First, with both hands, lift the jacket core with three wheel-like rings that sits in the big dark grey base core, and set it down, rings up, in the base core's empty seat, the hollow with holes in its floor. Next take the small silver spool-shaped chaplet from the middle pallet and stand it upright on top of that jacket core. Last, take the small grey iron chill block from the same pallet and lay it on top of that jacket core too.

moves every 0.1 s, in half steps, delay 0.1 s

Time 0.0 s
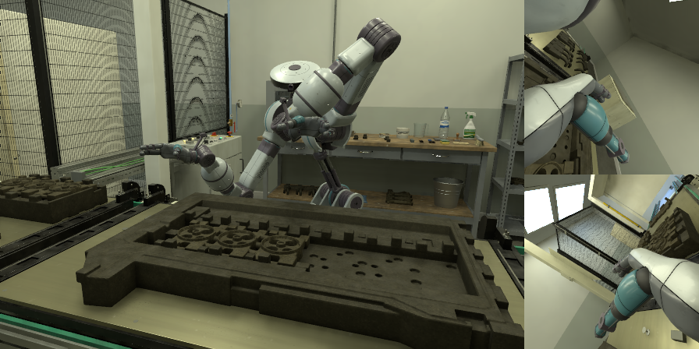C513 R395565624482491402402491519119t521486652i530630654m506630655e469647750 L531530536469499405405500531119t521514652i530370654m506370654e601460595

hold
R500492500e529506474 L500492500e489482512
R500472500e573502434 L502476500e472448530
R502452500500500502500e597484411 L503458503500500502500e463420540
R501442502e596464409 L503446503e462412544
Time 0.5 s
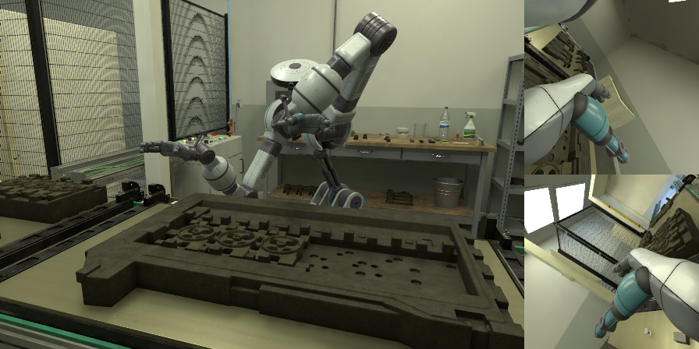C513 R395560624483490402402491518119t521486652i530630654m506630655e476648744 L531526535469498405405500531119t521514652i530370654m506370654e598455598

R501442502e588454415 L501442502e466414545
R500448500e577448427 L500448500e470424536
R498460500e571446440 L498458500e477438519
R499478498e570448452 L498474500e480456497
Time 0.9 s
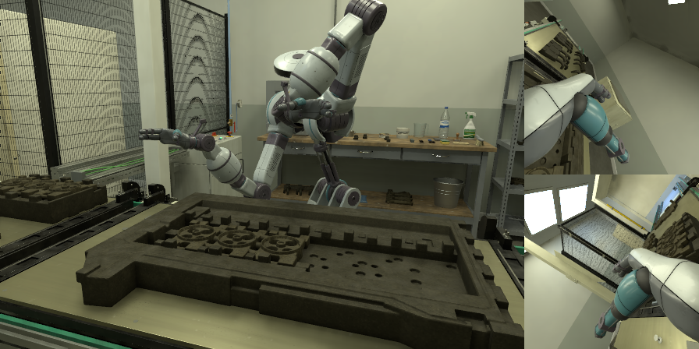C513 R395547624483490402402490518119t521486652i530630654m506630655e497635723 L532513536469498405405499531119t521514652i530370654m506370654e590434607

R499500498500502498500e568460462 L497492497502500499500e481476485
R499512498e544480474 L497506497e487494486
Re518498488 L497506497500500498500e495502495
L498498500
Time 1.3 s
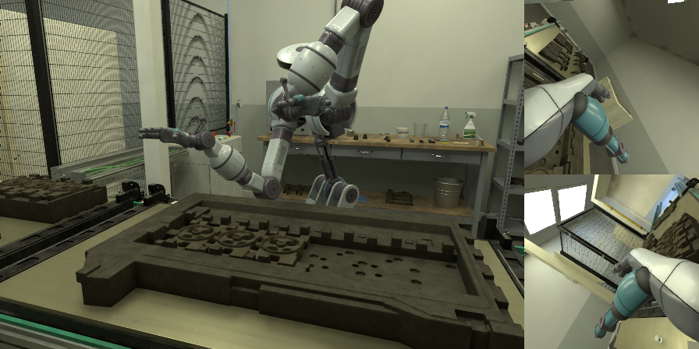C513 R395548624482491402402491519119t521486652i530630654m506630655e506630718 L531513535469499405405500531119t521514652i530370654m506370654e587431605

hold
hold
Li499500500m500503500
Li497500500m500524497
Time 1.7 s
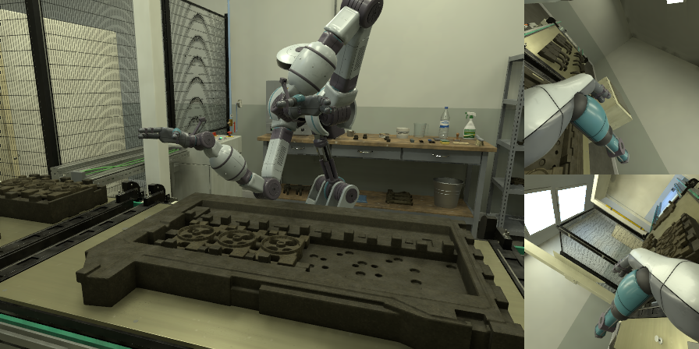C513 R395547624482491402402491519119t521486652i530630654m506630655e506630718 L531512536469499405405500531119t521514652i530370654m506371654e587431605

Li494500500m501558479
Li493500499m502566450
Lm502544446
Lm502516464
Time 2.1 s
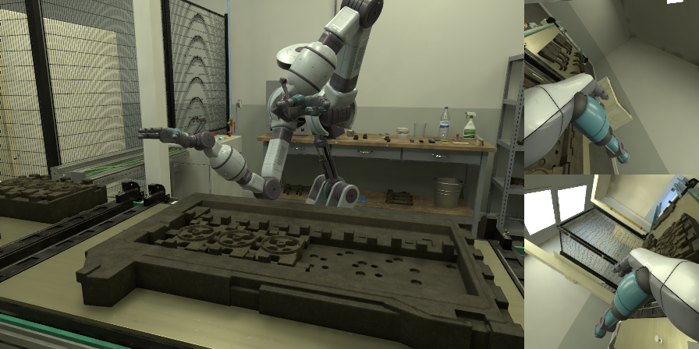C513 R395547624482491402402491519119t521486652i530630654m506630655e506630718 L531512535469499405405500531086t521514652i522374654m508443607e587431605

hold
L500500500m500501496
Rt500501500i500499500m500499500 Lt500499500i500501500
R506504493504498499500t500504501i500496501m500496500e489502510 L499504498503502497500t500496501i500505500m500500499e509504496
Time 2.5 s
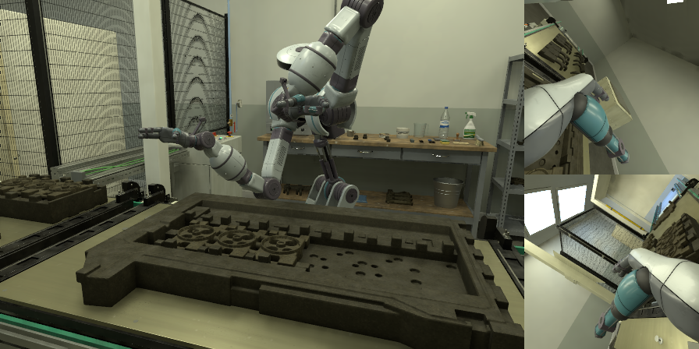C513 R395547624482491402402491519119t521486652i530629654m506630655e506630718 L531512535469499405405500531083t522514652i522375654m508446594e587431605

R512510485510496501500t500507501i500493501m500493500e473506526 L499512496504506493500t500493501i500507500e519510488
R523516473518494501500t500509501i500491501m500490500e454506542 L499524489507512489500t500491501i500506499e532520479
R533524459527492501500t500510500i500490500m500489500e435502553 L498536483510516484500t500490500i500506498e544526472
R541530446531490502500t500510500i500491500m500489500e414494562 L495544478514520479500t499490500i499507499e558536467
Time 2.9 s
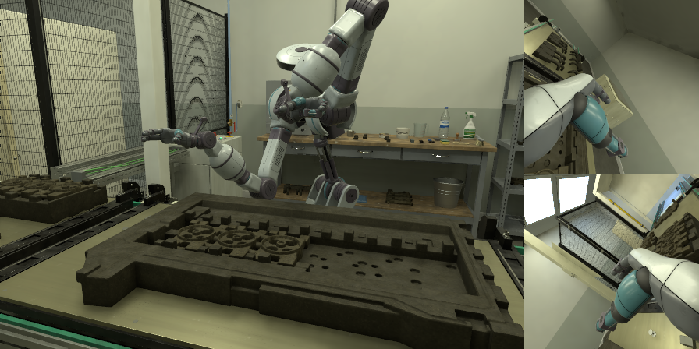C513 R400551618486503401402489514100t522497653i530618655m506619654e497630726 L530517533462507408408506538066t522503653i522387655m509446593e593435601

R544536443535488501500t500510500i500491500m500490500e394482568 L493548478516522477500t499490500i499503500e571544465
R545536444537488501500t500510500i500490500m500490500e385468561 L493548478516524477500t500495500i500503500e578548469
R545536444537488501500t500511500i500490500m500489500e385454545 L493548478514524477500t500499500e567538480
R546538442539486502500t500503500i500500499m500499500e384440534 L493550478515524475500t500496500i500506500m500500499e538516495
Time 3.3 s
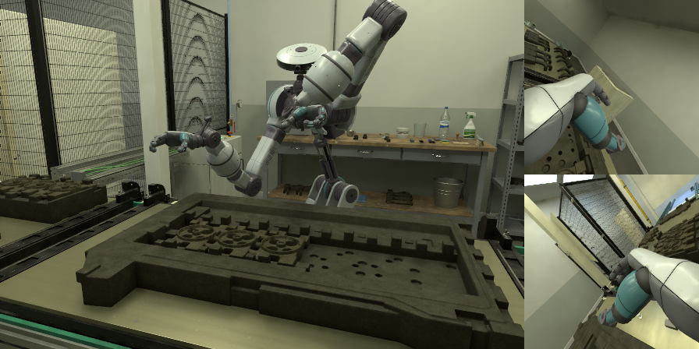C513 R410560606493528404401486503074t522510653i530605655m506605654e475625737 L528529529450525417417516554056t521495653i522392654m509446593e607444594

R545538439539486500500t500499500i500501500m500499500e378420524 L491550477517524475500t500498500i500501500m500499500
R542536441537486499500t500501500i500498500m500497500e384408511 L489548477517524475500i500499500m500500501
R542540441539488500500t500501500i500498500m500499500e410414487 L491550477517524475500m500500501
R545538439539488502500t500512500i500493500m500497500e446430459 L493550478517524475500
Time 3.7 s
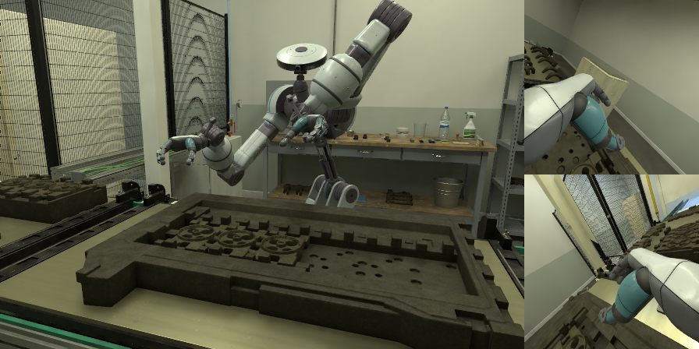C513 R420570593500553415401486491071t522512653i530604655m506603655e454608739 L525540524443543430432523569053t521492653i521392654m509446593e609443595

R549534436539486502500t500502500i500499500e472442441 L494548474517524475500
R549538436539486500500t500501500i500498500e486448432 L492550473517524475500
R545538437537488499500m500499500e494448426 L490548475517524475500
R546540435537488501500e494440426 L489548477517522475500e463482509
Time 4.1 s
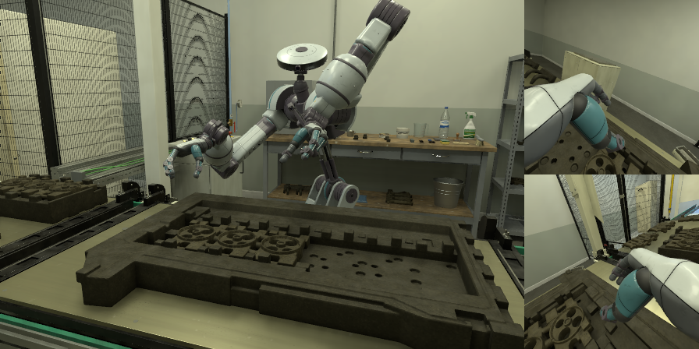C513 R430580580507574434403490478065t522515653i530601655m506601655e450597725 L523552520442561446450525583054t521492653i521392654m509446593e607442596

R548546432537488501500e477414430 L488548476517522475500e453480506
R546554433533490500500e468396438 L488550476517524475500
R541562436531490502500e474394442 L488550474517524475500
R533562444522492502500e484412450 L490550475517522475500e443492498
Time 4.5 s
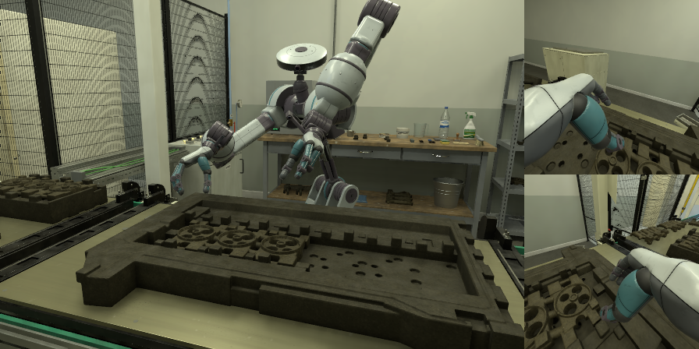C513 R439591569511587452405495470065t522515653i530601655m506601655e446583714 L520562516446575462467523591054t521493653i521392654m509446593e600440596

R521558458513496499500e491434463 L488550474517522475500e422490499
R508548475e495458478 L485548478517524475500e419496496
R504532485e499476487 L483548477517524475500e420502492
R504518493500500500500e500490494 L485554478517522475500e419514485
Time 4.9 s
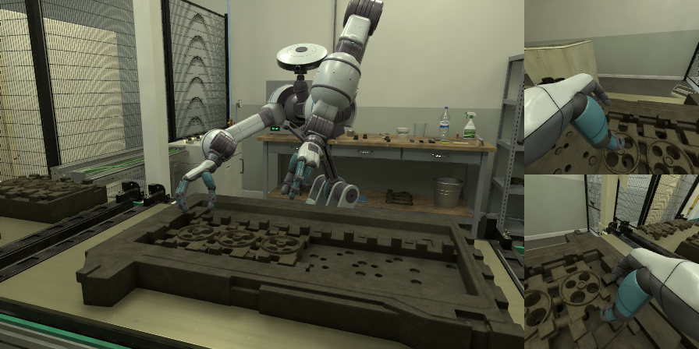C513 R443603560511591461405498467065t522515653i530601655m506601655e444567705 L518575510457589482490514598054t521493653i521392654m509446593e581440594

L486560476517522475500e423524480
L481570477514520477500e420536473
L477578478511518480500e415546470
L479578486510514486500e423550470
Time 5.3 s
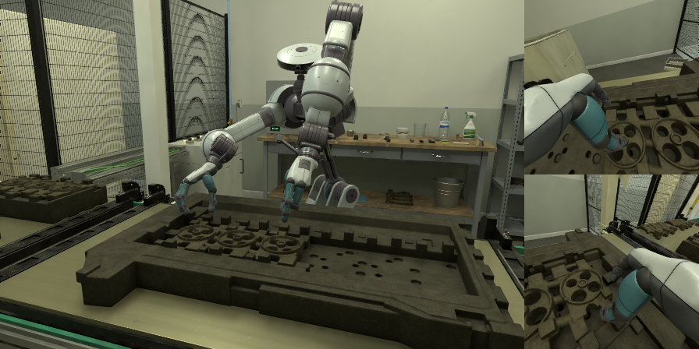C513 R444604560511591461406497467065t522515653i530601655m506601655e444566705 L514591506472596498506504600054t521493653i521392654m509446593e564448588

L483568494506508491500e444546475
L488550497501504496500
L494536500
L496516501
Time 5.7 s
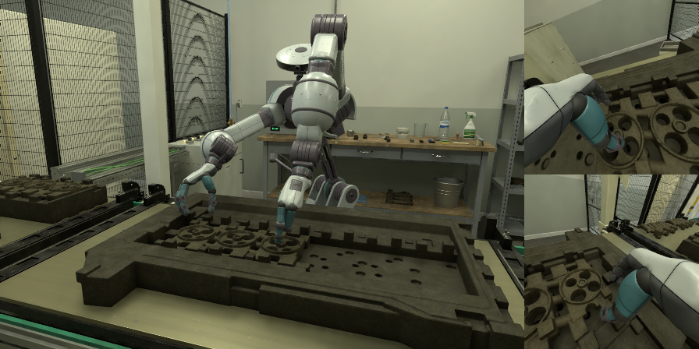C513 R444604560511591461405498467065t522515653i530601655m506601655e444567705 L511603505476597502511501599054t521492653i521392654m509446593e555456584

hold
hold
hold
R498514500500498500500e496488501 L498510500
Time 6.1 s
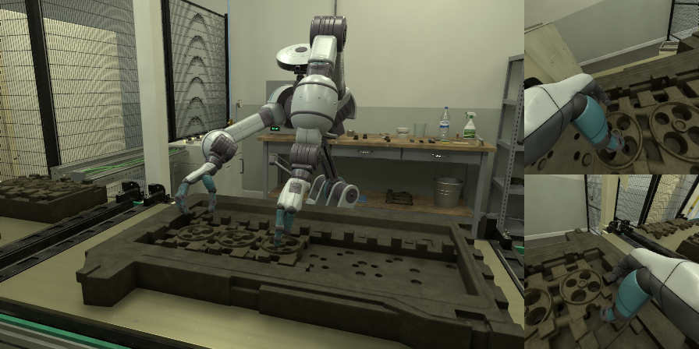C513 R444604560511591461406498467065t522515653i530601655m506601655e444567705 L511603505476597502511501599054t521493653i521392654m509446593e555456584

R496528499e489476501 L496520499
R495538497e490474499 L492528498
R495540495e495480497 L492530498
R498534493e502490492 L492530498
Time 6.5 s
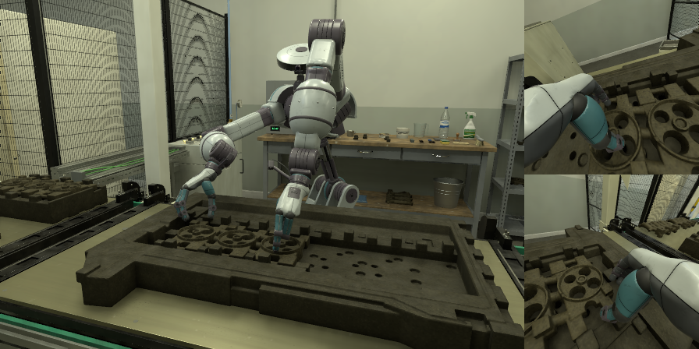C513 R443611560511591461406498467065t522515653i530601655m506601655e443562704 L510609505476597502511501599054t521492653i521392654m509446593e553460581

R502530490e509504490 L494530500
R505530489 L494530500
R502528490 L494528500
R504522491t499501500 L489524501
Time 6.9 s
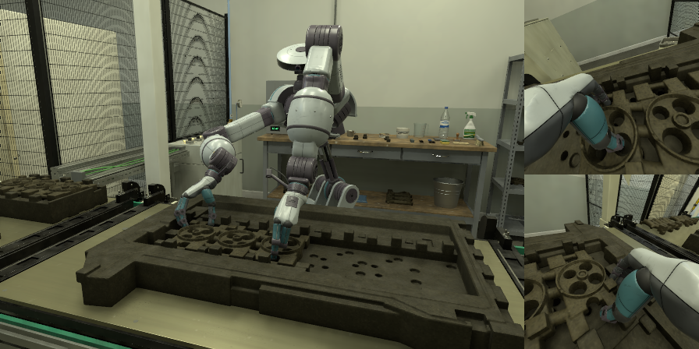C513 R443617558511591461406497467066t522515653i529603655m506600655e445563703 L508615505476597502511501599054t521492653i521392654m509446593e550465579

R506522491i501497500 L487518503
R506516493i501496500
Ri501494500m499501500 L496504501
R503508497501498496500i501492500
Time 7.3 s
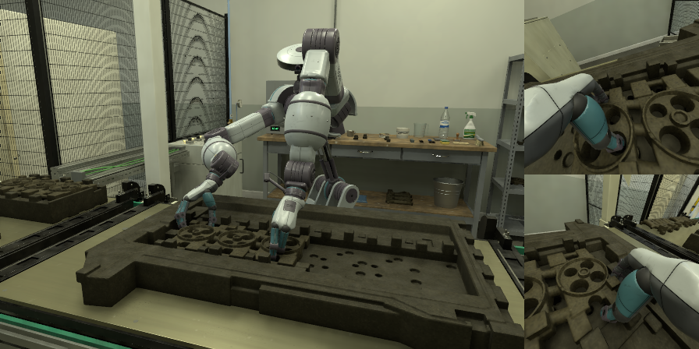C513 R444618557510591460406496467067t521516653i529605654m507600655e446564701 L507617505476597501510501599054t521493653i520391654m509446593e548467578

Ri501491500m498501500 L496502499
Rt500501500i501497501m499499500 Lt500498500i501503501m500500499
Rt500505500i501499500m499495500 Lt500495500i501507500
Ri501499500 Lt500495500i501506500
Rt500504500i501500500m499495500 Lt500500501
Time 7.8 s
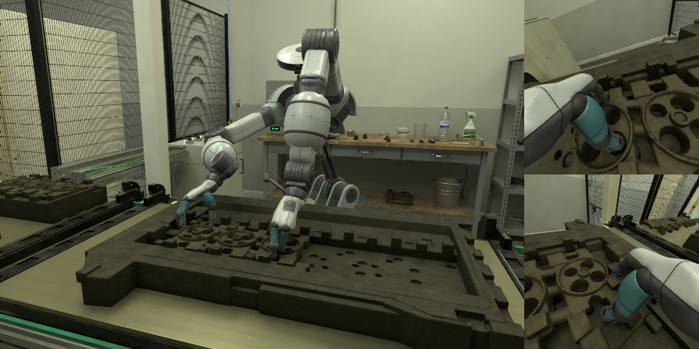C513 R444619557510591461406496467063t521518653i529607654m506597655e446564701 L507617505476597501510501599052t521491653i520392654m509446593e548467578

Rt500503500m500495500 Lt501496500i502505501
Rt500503500m500495500 Lt501486499i502515500m500500497
Rt500499500i501499500m500495500 Lt501476498i503524499m500501496
Rt500503499i500496500m500499499 Lt502475497i504527498m500500496
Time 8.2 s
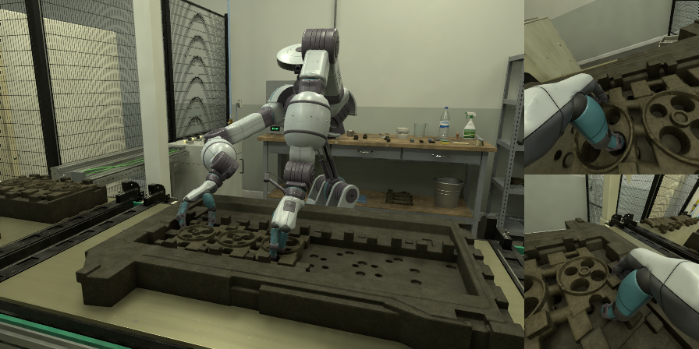C513 R444619556511591461406497467059t522521654i529608654m506592655e446565701 L507617505476597501510501599049t520488653i520393654m509445591e548467578

Rt501513498i500490500m500496499 Lt503474497i504528497m500500496
Rt501523496i500484500m500494498 Lm500500496
Rt501523496i500483500m500492498 Lm500500496
Rt500523496i501481499m500491498 Lm500500496
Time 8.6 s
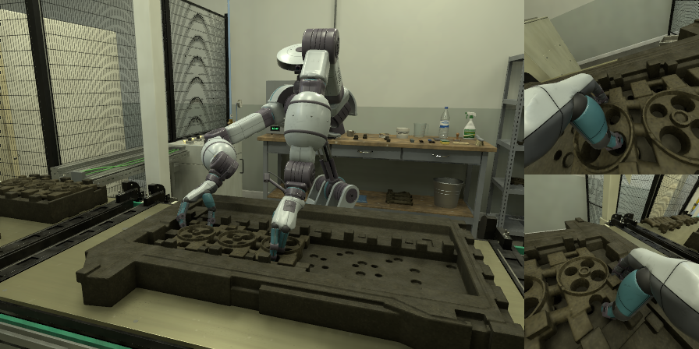C513 R444619556511591461406497467055t523524653i529607654m506591654e446565701 L507617505476597501510501599048t520488653i520395654m509445586e548467578

Rm500491498
Lm500500496
hold
R502500499 L495502503500502500500i504527498m500499497
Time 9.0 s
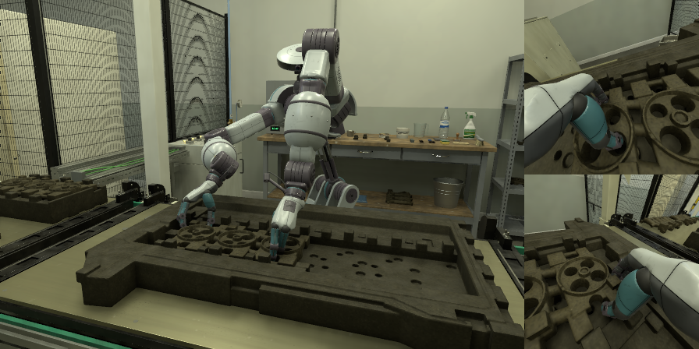C513 R444619556511591461405497468053t523525653i529607654m505590654e446565701 L507617505476597502510501599048t520488653i520395654m508445581e548467578

R508500492 L490500508500504500500
R516500486 L482500514500506500500
R524500479t498521495 L474500520502508500500
R531498477t500521495i501482499 L467498523501510502500
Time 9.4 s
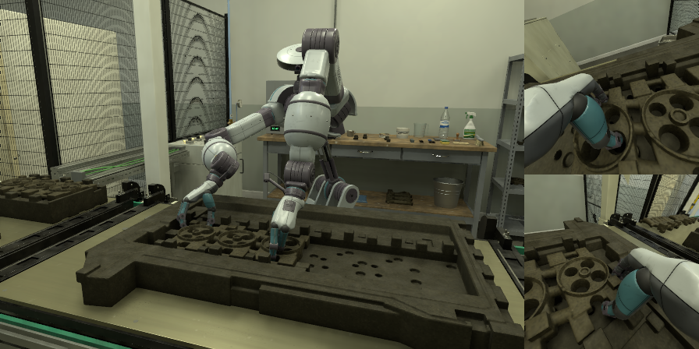C513 R444619556510592461405497469052t523526653i528607654m505590654e447565700 L507617506476597501511501599047t520485653i520392654m508444579e547467579

R533492477 L468490519
R534482480e505486487 L473482516
R536472482e501482490 L477472517502512500500
R537462485 L479460517
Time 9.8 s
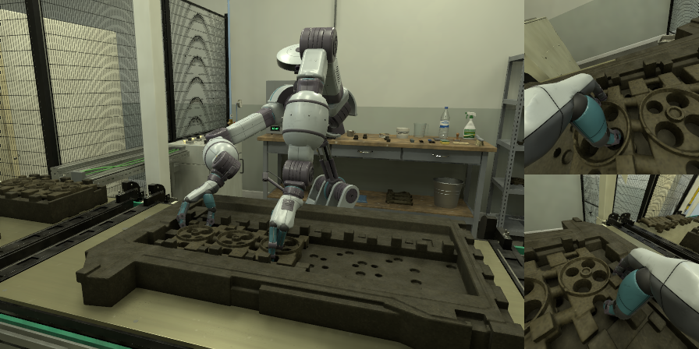C513 R444619555509592462404497471051t520530652i526609654m503594655e448564699 L506617507477597502511500599044t519478653i519385654m508444579e546465580

R536452487 L479452517497512503500
R536448487 L479448517
R538454489 L481452518
R538462487 L481458516
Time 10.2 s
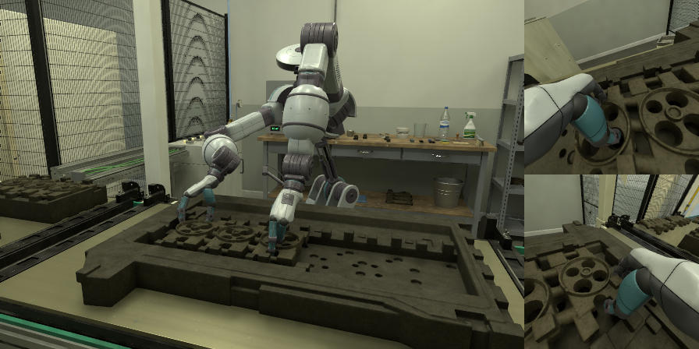C513 R445613555509592462404498471051t520532652i526611654m502596655e447561698 L506612508477597504511499599043t519477653i519384654m508444579e548461582

R536472487 L480470515
hold
R535484486 L478482515
hold
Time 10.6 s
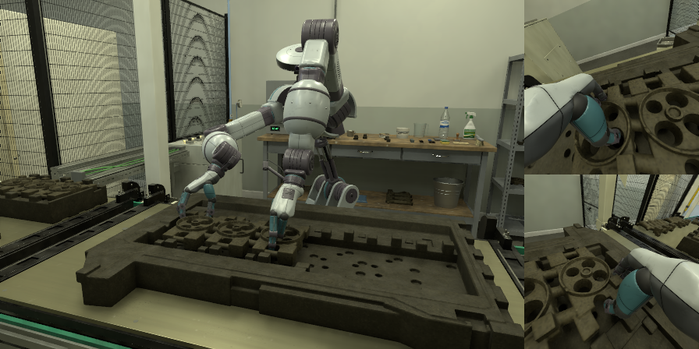C513 R445610555509592462404498471051t520532652i526611654m502596655e446560698 L507609508477597504511499599043t519477653i519384654m508444579e548459584

R536480489 L480476515
R538468489 L481464516
R542454488e501480490 L486452515
R560444482e507474481 L502442509495514503500
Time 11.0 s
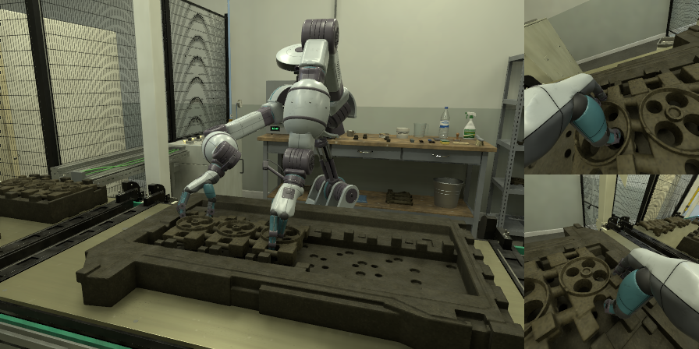C513 R445609555509592462404498471051t520532652i526611654m502596655e446560698 L507608508477597504511499599043t519477653i519384654m508444579e549458584

R583446476497490497500e514462471 L524442502
R603460469e521454460 L545456493
R613474461496488499500e530468456 L557472488e585490489
R616484460e541490455 L560482484e584498486
